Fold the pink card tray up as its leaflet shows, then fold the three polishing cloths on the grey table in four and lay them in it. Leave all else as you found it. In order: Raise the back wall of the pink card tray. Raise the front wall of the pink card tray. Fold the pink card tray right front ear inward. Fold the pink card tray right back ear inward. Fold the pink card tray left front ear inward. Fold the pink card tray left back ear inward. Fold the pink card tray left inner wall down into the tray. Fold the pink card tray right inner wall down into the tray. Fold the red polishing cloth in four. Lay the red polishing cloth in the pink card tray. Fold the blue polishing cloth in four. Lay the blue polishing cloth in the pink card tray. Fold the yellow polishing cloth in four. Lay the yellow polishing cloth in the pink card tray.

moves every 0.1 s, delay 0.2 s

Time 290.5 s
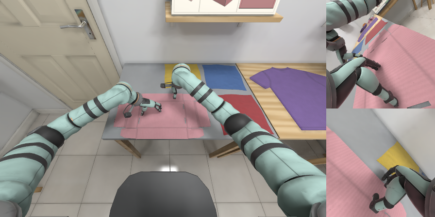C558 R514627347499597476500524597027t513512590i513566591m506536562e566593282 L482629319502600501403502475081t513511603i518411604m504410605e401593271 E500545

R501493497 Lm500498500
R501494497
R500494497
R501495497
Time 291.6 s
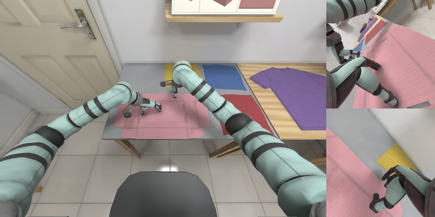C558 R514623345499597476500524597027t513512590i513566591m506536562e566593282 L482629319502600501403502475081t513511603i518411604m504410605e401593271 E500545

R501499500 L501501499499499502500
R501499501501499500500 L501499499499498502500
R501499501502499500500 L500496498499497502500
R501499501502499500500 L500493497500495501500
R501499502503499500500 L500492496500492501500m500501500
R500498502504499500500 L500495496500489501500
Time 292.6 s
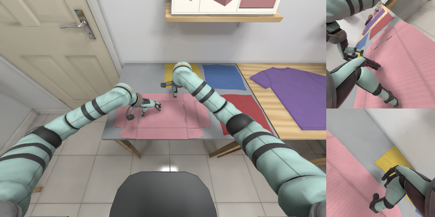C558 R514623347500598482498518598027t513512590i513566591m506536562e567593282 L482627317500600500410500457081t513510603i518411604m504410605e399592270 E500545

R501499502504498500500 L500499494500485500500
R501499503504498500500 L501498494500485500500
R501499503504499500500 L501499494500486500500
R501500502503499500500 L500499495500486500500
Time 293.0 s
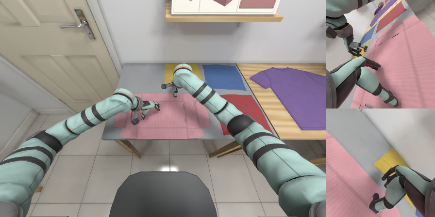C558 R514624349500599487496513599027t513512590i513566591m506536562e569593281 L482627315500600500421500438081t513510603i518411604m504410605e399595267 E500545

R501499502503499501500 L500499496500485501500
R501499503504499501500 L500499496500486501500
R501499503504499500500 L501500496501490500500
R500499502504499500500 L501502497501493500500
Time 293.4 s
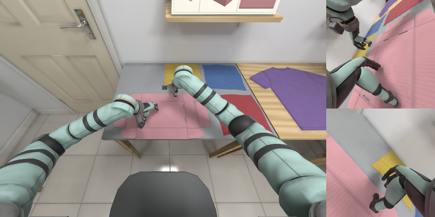C558 R514624350500600492494508600027t513512590i513566591m506536562e570594281 L482627313500600500437500422081t513510603i518411604m504410605e401598266 E500545

R500499502503499500500 L500505498500495500500
R500500501503499500500 L500506498500496500500
R501499501502499500500 L501504498
L501503498500499501500
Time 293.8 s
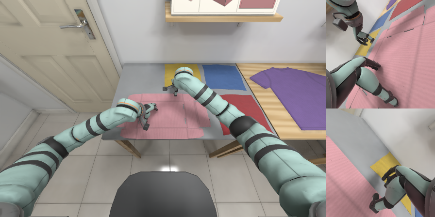C558 R514624352500600498493502600027t513512590i513566591m506536562e570594280 L482628313500600500447500415081t513510603i518411604m504410605e402601264 E500545

L500503499499499501500
hold
hold
Rt503502501i500502501m500500501 L500502499
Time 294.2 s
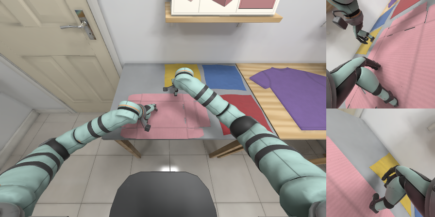C558 R514624353500600500492500600027t513512590i513566591m506536562e571594281 L482629313500600501450501413081t513510603i518411604m504409605e403602264 E500545

R500499500501500500500t521512504i500516505m499499512
Rt538529499i502533503m498524538
Rt541545486i505545492m498568537 Lm499502501
Rt523554474i507533489m499586512
Rt497550471i507518490m500565488
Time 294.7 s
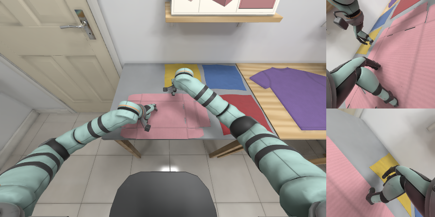C558 R514625353500600500492500600025t534523594i513583597m504537580e571594280 L482629313500600501450501413081t513510603i518411604m504409605e403602264 E500545

Rt489532480i505509492m501529484 Lm499502502
Rt491515490i503502497m500507494
Rt496504498i500487508m500494504
Rt501498502i498466512m500473510 Lm500503501
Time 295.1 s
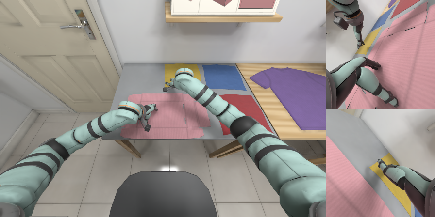C558 R514625353500600500492500600026t554582565i521618584m503622592e571594280 L482629313500600501450501413081t513510603i518411604m503410605e403602264 E500545

Rt501497504i498457505m500457506
Rt502496504i498465496m500459497
Rt502496503i499482495m500476494
Ri500493496m500490496
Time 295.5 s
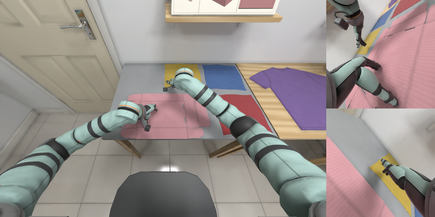C558 R514625353500600500492500600000t552584564i520586595m504596601e571594281 L482629313501600501450502413081t513510603i518411604m503410605e403602264 E500545

Rm500496498
hold
Rt501500500 B496500500
B484500500
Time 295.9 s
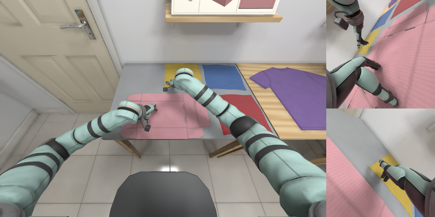C558 R514625353500600500492500600000t553580567i519568588m504572594e571594280 L482629313501600501450502413081t513510603i518411604m503410605e403602264 E500545

Lm500504501 B468500500
B457500500
Lm502511502 B454500500
Lm501509502 B459500500
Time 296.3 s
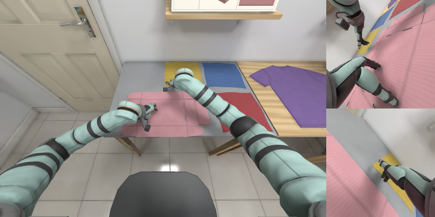C558 R514625351500600500492500600000t554580567i520568588m504571594e571594277 L482629311501600501450501413081t512510603i518411604m502404604e403602261 E500545

Lm501506501 B472500500
Lm501504501
Lm501503501
Lm501502501
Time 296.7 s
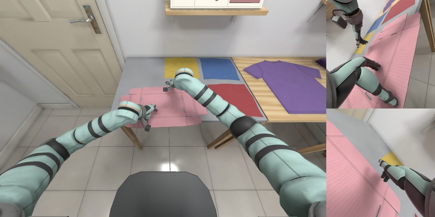C557 R514624355500600501492499600000t554580567i520568588m504571594e571595283 L482629314500600501450501413081t513510603i518411604m503413606e403603267 E500545

Lm499497501
R500496496 Lm498493501
Lm498492500
Lm498492500
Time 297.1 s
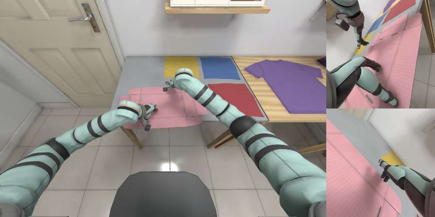C558 R514625353500600500492500600000t554580567i520568588m504571594e571594280 L482629313501600501450502414081t513511603i518411604m505419606e403602263 E500545

Lm498491500
Lm498492500
Lm498493500
L500499499500500500500m499495500
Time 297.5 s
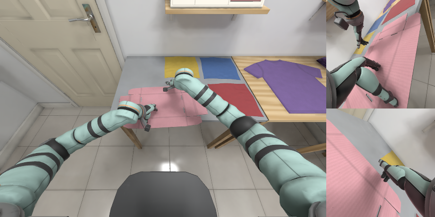C558 R514625353500600500492500600000t554580567i520568588m504571594e571594281 L482629313501600501450501414081t513511603i518411604m504413605e403602264 E500545

R500499502
R499499506 L500498500500500500500m500500499
R497498511 L500498499501500500500m501503500
R496498516500501500500 L501498498502500500500m501504500
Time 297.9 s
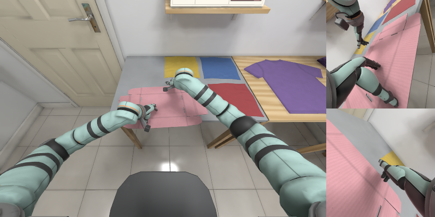C558 R514625353500600500492500600000t554580567i520568588m504571594e571594280 L482629312501600502450502413081t513511603i518411604m502406605e403602263 E500545

R496498518 L501498498503500501500
R496499518501501500500 L500498498503500501500
R497500513501501500500 L500497498504500500500
R498500509 L500497498504500500500
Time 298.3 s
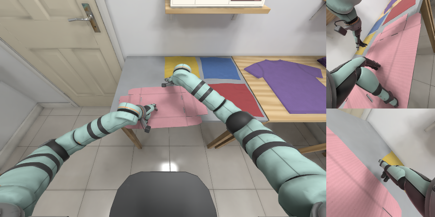C558 R513625360500600500492500600000t554580567i520568588m504571594e566590284 L482629312500600505450504414081t513511603i518411604m503410605e403603263 E500545

R498500506 L500497498505500500500
R499502505500501500500 L500497498505500500500
R499503504 L501498498505500500500
R499503504 L501498498505500500500
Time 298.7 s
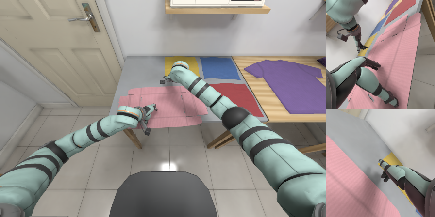C558 R511625365500600500493500600000t554580567i520568588m504571594e562588286 L482628312500599511450510414081t513511603i518411604m503410605e402604261 E500545

R499504503 L500498498504500500500
R499505502501501500500 L500498498504500500500
R500505501 L501498498503500500500
R500505500 L501499498503500500500
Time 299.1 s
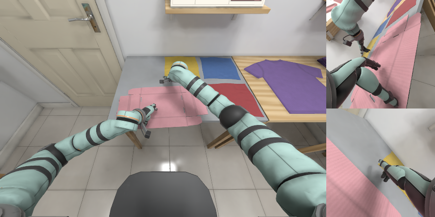C558 R511628368500600500494500600000t554580567i520568588m504571594e560587287 L482628312500598518450515415081t513511603i518411604m503410605e402605259 E500545

R500504500 L500499499
R500502499
L500499499501500500500
R501499499
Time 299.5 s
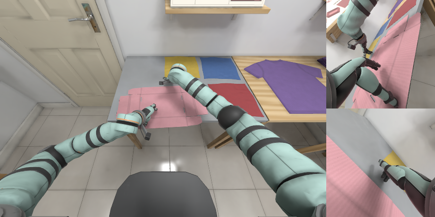C558 R511630369500600500495500600000t554580567i520568588m504571594e558587286 L482627312500598521450519415081t512511603i518411604m503410605e402606258 E500545

hold
hold
hold
hold
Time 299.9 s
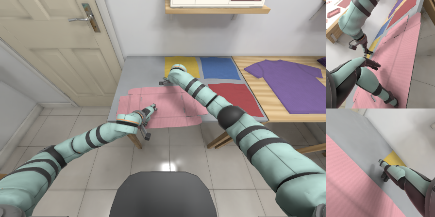C558 R511631369500600501495499600000t554580567i520568588m504571594e558587286 L482627312500598522450519416081t513511603i518411604m503410605e402606258 E500545

R500498498
hold
R500498498
hold
Lt501499500
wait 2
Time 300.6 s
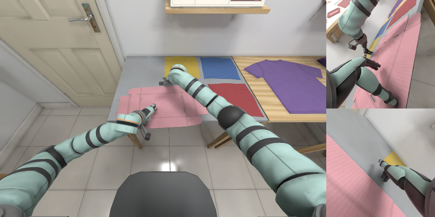C558 R510631368500600501495499600000t554580567i520568588m504571594e559587286 L482627312500598522450519416081t513511603i518411604m503410605e402606258 E500545

hold
L501500500
L501501500
hold
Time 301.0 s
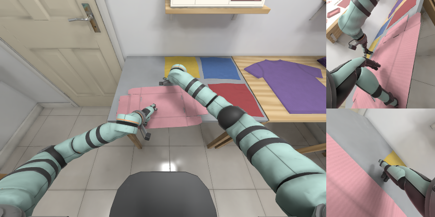C558 R511631368500600501495499600000t554580567i520568588m504571594e559587286 L482627311500598522450519416081t513511603i518411604m503410605e402606258 E500545

L500501499
L500501499t501497501
L501501500
L501501500t501497501
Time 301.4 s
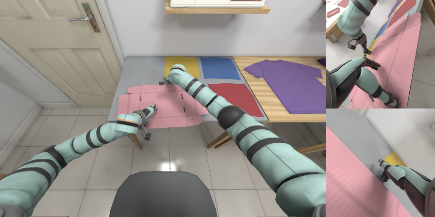C558 R510631368500600501495499600000t554580567i520568588m504571594e559587286 L482628312500598522450519416081t513511603i518411604m503410605e402606258 E500545

Lt500496501
hold
L500500500t501495501
Lt501495501
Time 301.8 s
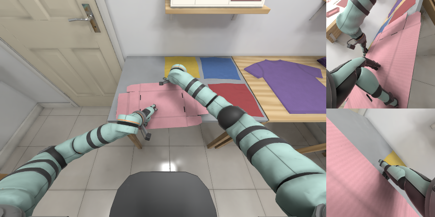C558 R511631368500600501495499600000t554580567i520568588m504571594e559587286 L482629312500598522450519416081t513511603i518411604m503410605e402606257 E500545

Lt501494501
Lt500496500
Lm500501500
hold
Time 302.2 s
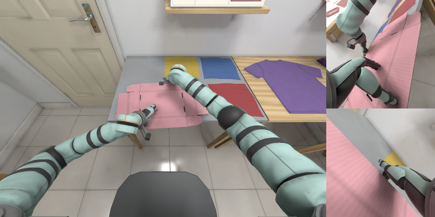C558 R511631369500600501495499600000t554580567i520568588m504571594e558587287 L482629312500598522450519416081t513509603i518411604m504410605e402606258 E500545

Lt500498500
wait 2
Lm500502500
Lm500502501
hold
R501498498
R501499496
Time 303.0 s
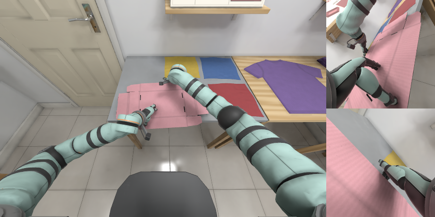C558 R510631369500600501495499600000t554580567i520568588m504571594e558587287 L482629312500598522450519416081t513508603i518411604m504410605e402606258 E500545

R501499494 Lt499497500
R501498492
R501498492
R501499492499500501500
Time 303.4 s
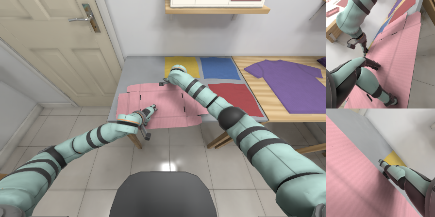C558 R511631367500600501495499600000t554580567i520568588m504571594e560589286 L482629312500598522450519416081t513508602i518411604m504410606e402606258 E500545

R501499492
R501499492
R501499493
R501499494 Lm500501500
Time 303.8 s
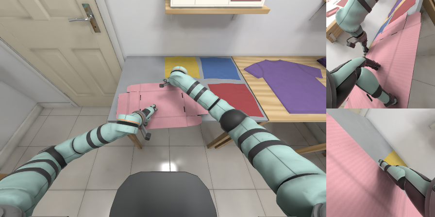C558 R511631364500600500495500600000t554580567i520568588m504571594e562590284 L482629312500598522450519415081t513508602i518411604m504410606e402606258 E500545

hold
hold
hold
hold
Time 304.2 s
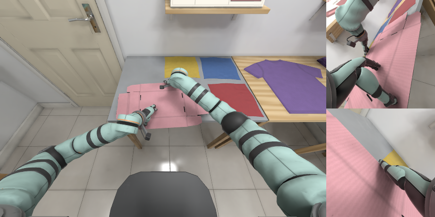C558 R511631362500600500495500600000t554580567i520568588m504571594e563592283 L482629312500598522450519415081t513508602i518411604m504411606e402606258 E500545

L501499500
L501498500500501500500m499500499
R500498499 L500496500
R500498499 L500493500499501500500m500499500
L500491500498502500500
L501490500498503500500t500503501
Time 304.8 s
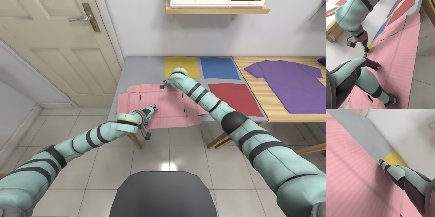C558 R511631362500600500495500600000t554580567i520568588m504571594e563592283 L482628312500598521449518416081t513507603i518411604m503411605e402605258 E500545

L501491501498503500500t500504501
L500492502497504500500t500504500
L499493506495508501500
L499493511494512501500
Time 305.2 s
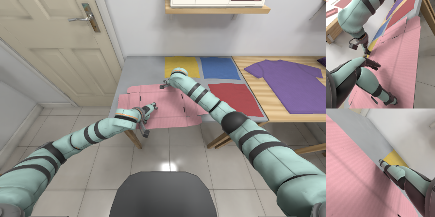C558 R511631362500600500495500600000t554580567i520568588m504571594e563592283 L482625312501598518446515417081t512509603i518411604m503410605e401603261 E500545

L499493516494514501500
L499493520494514501500
L499493522494514501500
L499494523495514501500
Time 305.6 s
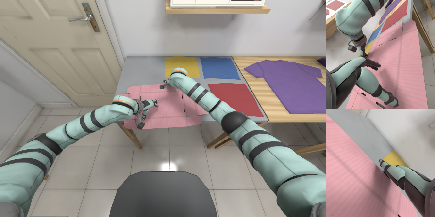C558 R511631362500600500495500600000t554580567i520568588m504571594e563592283 L482623317501600510433508426081t513510603i518411604m503410605e399595267 E500545

L499497523496514501500
L499500522497514501500
L499502520499514500500
L499504516500512500500
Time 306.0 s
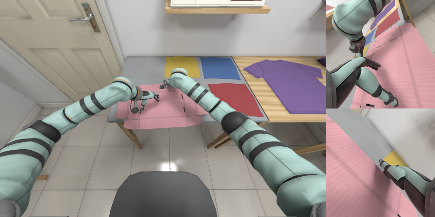C558 R511631362500600500495500600000t554580567i520568588m504571594e563592283 L481621327500600501419501442081t513511603i518411604m503410605e400587275 E500545

L500505509501507500500
L500506503
L500507500
L500507499500500500500
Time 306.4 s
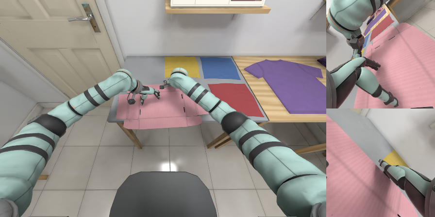C558 R511631361500600500495500600000t554580567i520568588m504571594e563592283 L481623334500600500410500457081t513511603i518411604m503410605e404586278 E500545

L500507499
L500508499
L500508499
L500507499
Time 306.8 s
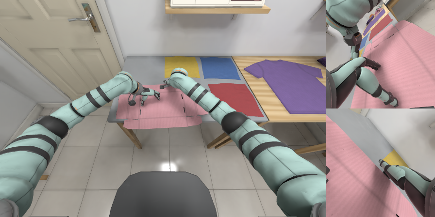C558 R511631361500600500495500600000t554580567i520568588m504571594e563592283 L481627335501600500410501457081t513511603i518411604m503410605e404587277 E500545

L500506499
Ri500499499 L500505499
hold
Ri500498498 Lm500501501
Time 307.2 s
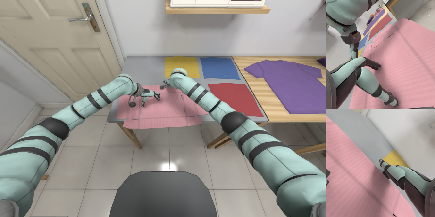C558 R511631362500600499495501600000t554580567i520568589m504571594e563592283 L481629335502600501410502457081t513511603i518411604m504410605e405589277 E500545

L500504498
hold
Ri499499498
Lm500501502
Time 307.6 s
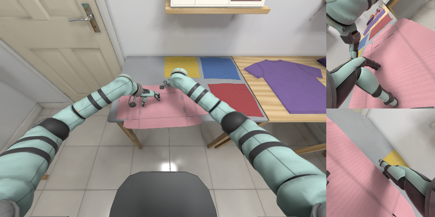C558 R511631362500600499495501600000t554580567i520568589m504571594e563592283 L481629335502600501410502457081t513511603i518411604m503410605e405589277 E500545

hold
Ri500499498
Lt501500500
hold
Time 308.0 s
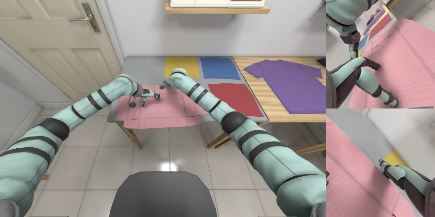C558 R511631362500600499495501600000t554580567i519567588m504571594e563592283 L481629335502600501410503457081t512511603i518411604m503410605e405589277 E500545

R500496499i501499498
R499496498
R498495497 Lm500502501
R496493495
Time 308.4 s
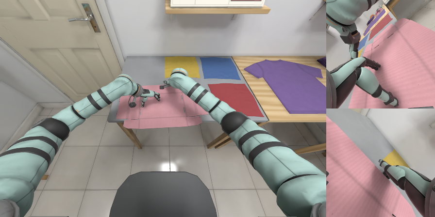C558 R511631362500600499495501600000t554580567i519567588m504571594e563592283 L481629335502600502410503457081t513511603i518411604m503410605e404589277 E500545

R496492492501499500500
R497492490
R499491490 Lt499500500
R500491490 L500503499m499499500
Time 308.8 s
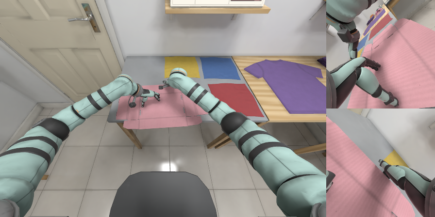C558 R510630360500600500495500600000t554580567i519569588m504571594e563592283 L481629335502600501410502457081t513511603i518411604m504412606e404589276 E500545

R500491490i500496499e506500500
R500492490i500495499
R500492490 Lm498498500
R500493489i500495499 Lm498498501
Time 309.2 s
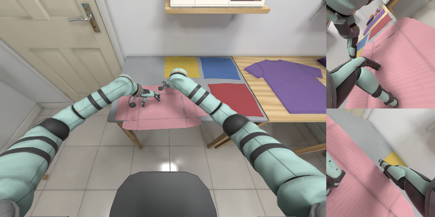C558 R510627356500600500495500600000t554580567i519570588m504571594e565593282 L481629335502600501410502457081t513511603i518411604m505412605e404589277 E500545

R501494488i500495498 Lm497498501
R501494488i500494498 Lt501499500
R500495489
R500496489
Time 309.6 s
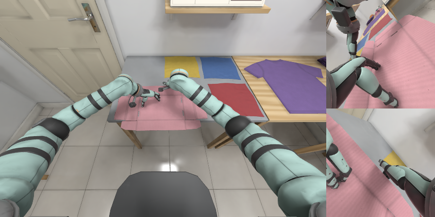C558 R510625352500600500495500600000t554580567i519568588m504571594e567595280 L481629335502600501410502457081t512511603i518411604m505410605e404589277 E500545

R500497489
R500498489i501496498 Lm498501501
R500498490
R500498493
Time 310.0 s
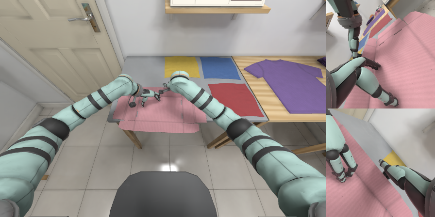C558 R510625348500600500495500600000t554580567i519567588m504571594e568597279 L481629335502600501410502457081t513510603i518411604m504409605e405589277 E500545

R500498495i500497499 Lm498502500
R500499497
Ri500498499
Lt500500501m498502501
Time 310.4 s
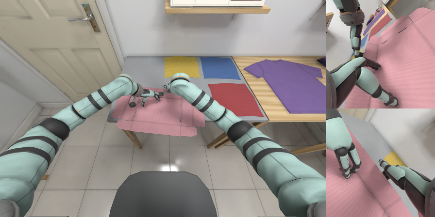C558 R510625346500600500495500600000t554580567i520566588m504571594e569598277 L481629335502600501410502457081t513510603i518411604m503409605e405589277 E500545

hold
Ri499498499 Lt499500500
Lm498503501
R499498499500500500500 L500500499
